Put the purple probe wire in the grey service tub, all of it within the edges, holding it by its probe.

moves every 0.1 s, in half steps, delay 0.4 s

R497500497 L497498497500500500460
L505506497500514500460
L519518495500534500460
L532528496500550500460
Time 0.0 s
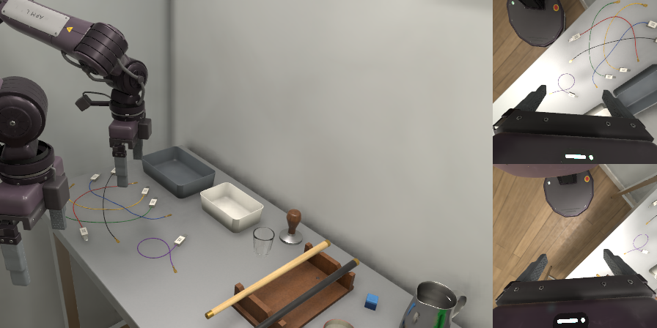C529 R435612376500600500504500600110e407531303 L446629465500600500505500600110e373545480

L539534496501562498460
R498498499 L539536496501566498464e552512509
L538536495500568497500
L538536495498568499500
L539534493500568500500e555508496
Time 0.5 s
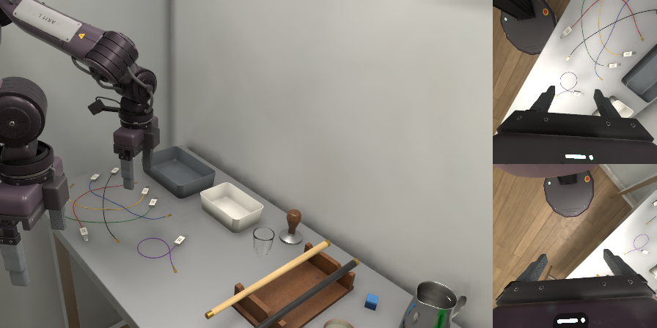C529 R435612376500600500504500600110e407531303 L452635464499600500539500592061e381545480

L539536493501566498500e554516501
L538538495501566498500
L534540497500568497500
L528542495500568497500e544520500
L522544495501566498500e543522502
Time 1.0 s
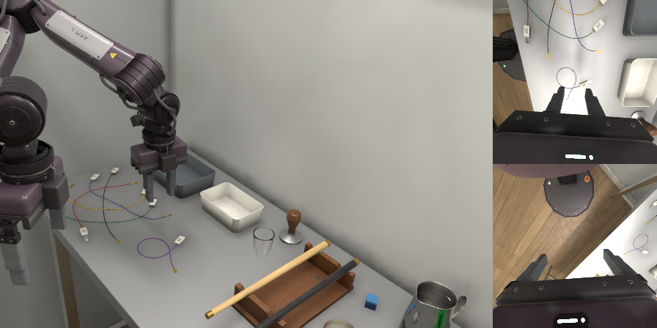C529 R435612376500600500504500600110e407531303 L464646463499600500587501549040e395548480

L518548497500566500500e542518496
L514544499498560499500e534524502
L510536498500548497500e525522505
L504522498501532498500
hold
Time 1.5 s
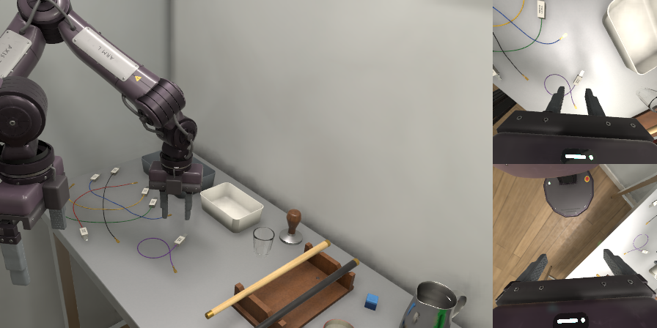C529 R435612376500600500504500600110e407530303 L472658462499600500599501487040e407551479

L497498497
L497498497
hold
L498506499
L496516499
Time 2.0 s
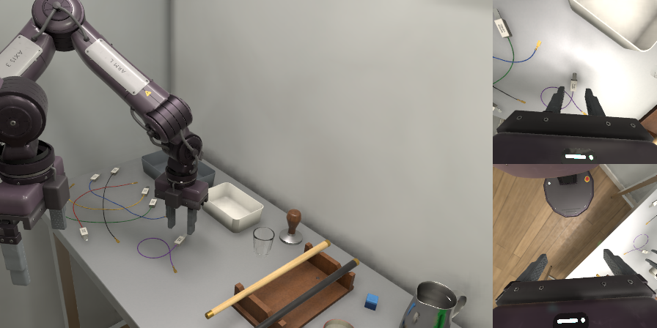C529 R435612376500600500504500600110e407530303 L474664462500600500593500462040e411554479

L494524498
L494528498
L497528497
L497524497
L497514497
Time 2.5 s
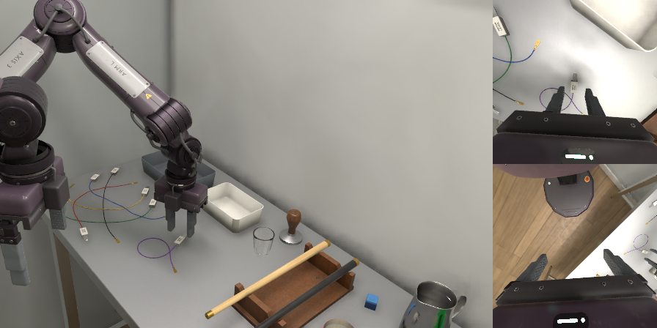C529 R435612376500600500504500600110e407530303 L473668462500600500593500463040e412555479

hold
L497498497498500499500
hold
L497498500500500500460
hold
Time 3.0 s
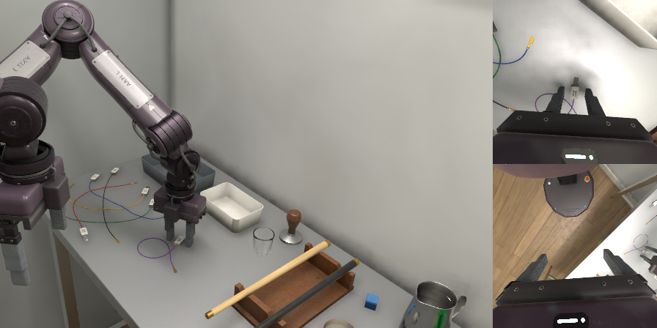C529 R435612376500600500504500600110e407530303 L473673462500600500593500463040e414558480

hold
hold
hold
hold
hold
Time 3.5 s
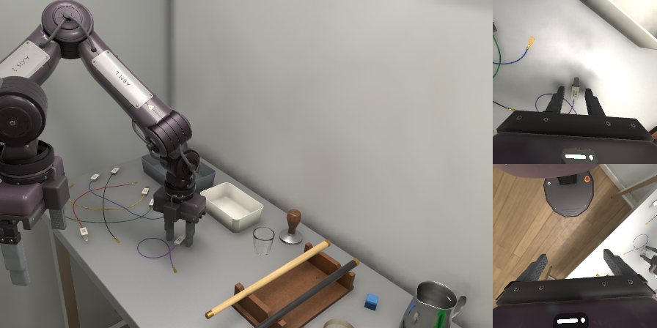C529 R435612376500600500504500600110e407530303 L473673462500600500593500463040e414558480

hold
hold
L497490497
L497478497
L497456497
L498432499
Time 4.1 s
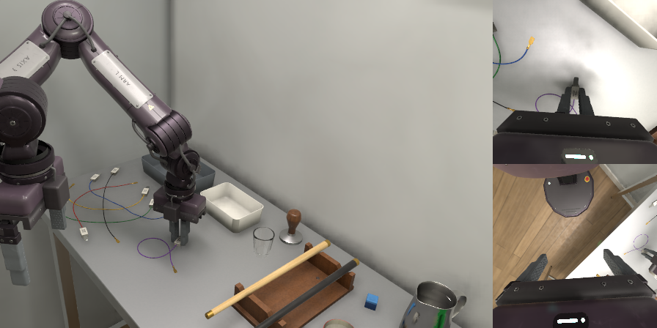C529 R435612376500600500504500600110e407530303 L473673462500600500593500463014e414558480

L496410499503496497500
L494396498504492493500
L493390499503486490500
L490390502503480487500
L489390501504476485500
